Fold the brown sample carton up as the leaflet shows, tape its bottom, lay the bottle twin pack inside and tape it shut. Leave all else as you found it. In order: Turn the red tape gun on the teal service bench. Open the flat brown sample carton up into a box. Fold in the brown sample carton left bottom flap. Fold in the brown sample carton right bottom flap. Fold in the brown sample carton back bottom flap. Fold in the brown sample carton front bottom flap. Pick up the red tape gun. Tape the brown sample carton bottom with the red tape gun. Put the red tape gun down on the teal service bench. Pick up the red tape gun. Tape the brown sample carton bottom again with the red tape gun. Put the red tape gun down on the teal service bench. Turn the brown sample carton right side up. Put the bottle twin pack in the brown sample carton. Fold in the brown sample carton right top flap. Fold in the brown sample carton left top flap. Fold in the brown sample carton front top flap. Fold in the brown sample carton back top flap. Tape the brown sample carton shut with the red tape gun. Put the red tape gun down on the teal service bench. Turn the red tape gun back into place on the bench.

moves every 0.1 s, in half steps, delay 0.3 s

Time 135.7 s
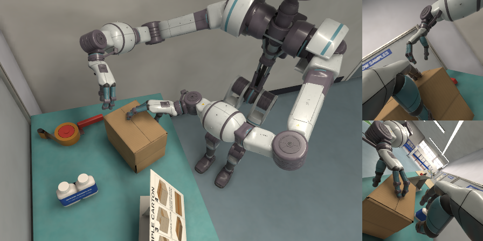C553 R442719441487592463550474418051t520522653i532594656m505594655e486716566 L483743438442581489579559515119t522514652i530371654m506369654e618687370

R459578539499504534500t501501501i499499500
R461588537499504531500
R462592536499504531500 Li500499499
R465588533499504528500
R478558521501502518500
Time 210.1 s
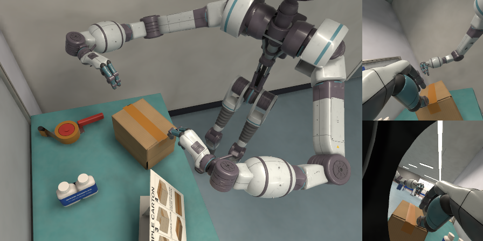C553 R450715463554574460547434441023t521536653i530580654m506580654e484710571 L522715394459574554560566455024t521464653i529420655m506419655e666710366

hold
R510540496496500504500 L496538507494500506500e501516510
R520578492490502510500 L493576515490502510500e499536520
R527602491487502512500 L490602521488502514500e498552527
R524594491487502512500 L487594518490502512500
R517588492491500508500 L490588512491500508500
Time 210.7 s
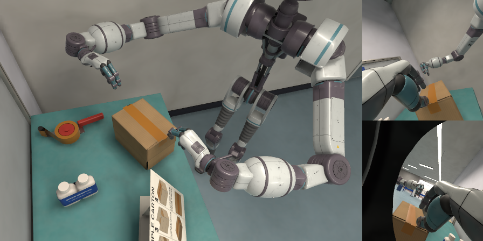C553 R451717463554574460548434442024t521536653i530580654m506580654e485711571 L521717394458574553559566454024t521464653i529420655m506419655e666710367

R513590493496500504500 L493586510
R509586492e517528489 L496588507e492532524
R509582492 L494582506e490528521
R509558489 L490560510e487522518
R515538486 L485536517e484516512
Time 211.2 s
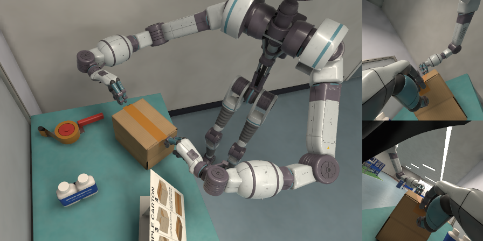C553 R456741460548574452553433448024t521536653i530580654m506580654e493722572 L519741398453574548553567448024t521464653i529420655m506419655e665723375

R516512482 L481512518
R519504482 L483504519
R516502488 L488502514
Rm500506502
Rm499510504 L494506508499502499500m500491503
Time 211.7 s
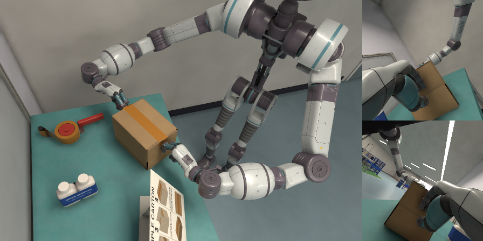C553 R459754457548574452553433448023t521536653i530580654m506579654e495727569 L515754401453574548553567448023t521464653i529420655m506421654e662728379

Rm499512504 Lm500490503
Rm499513505 Lm500488504
Rm499514505 L494502508m500487504
R507494493506498500500m500516505 L494492508500502497500m499486504
R507474493509498495500m500517505 L491472508504502493500m499484505
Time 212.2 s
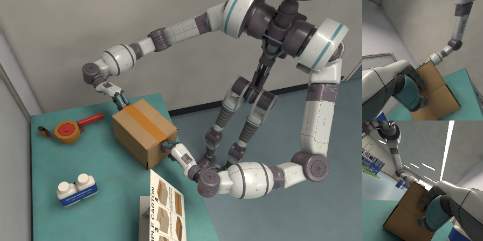C553 R460754457548573451552432448020t521536653i530580654m506573652e496728569 L515754402452574548552568448021t521464653i529420655m506427652e662729379

R506456492515500486500m500518505 L488454508515502486500m499483505
R507452493525500471500m499519505 L487450510529504475500m499482505e469470482
R506464494532500458500m499520505 L487462510540504467500m499480505e464474485
R506478494534502454500m499521505 L486474508546502464500m499479505e466486493
R507486493532504453500m500520505 L486484511548498466500m499478505e473498501
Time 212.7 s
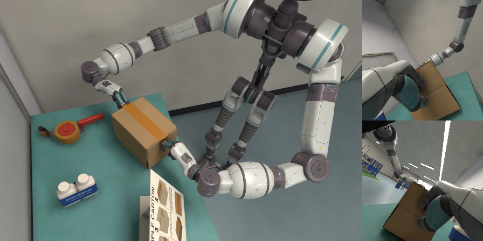C553 R460749456551573454548432444021t521536653i530580654m506574653e495726570 L514749401454573551555568452021t521464653i529420655m506426652e661728378

R511490495532504453500m500520505 L488488514546498467500m500479505
R513492496531504451500 L490490515546496467500m500479505
R514496495531506451500m500519504e503498506 L491494517546496467500m500479505e490520518
R514502495532508453500e510506513 L491498517546494467500e497530525
R514502495532510453500e522520515 L490498518546492467500e503536530
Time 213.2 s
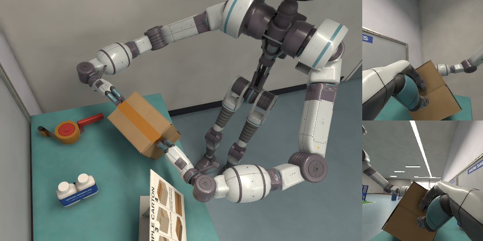C553 R460742458576557469517436425023t521536653i530580654m506579654e492724567 L514742402471557577575564481023t521464653i529420655m506422653e656725377

R517506498532512453500e531532518 L492502521545490466500m499482504e511536529
R518504496531512454500m499515503e533532521 L492502521545490466500i500499500e515524519
R517502498532512456500e532526528 L492502518543488464500m499484504e520516512
R517504498532514456500m499515504e535522531 L491502517541486464500e524518513
R517506498534514454500e529510542 L492504518541486464500i501497501m499485504
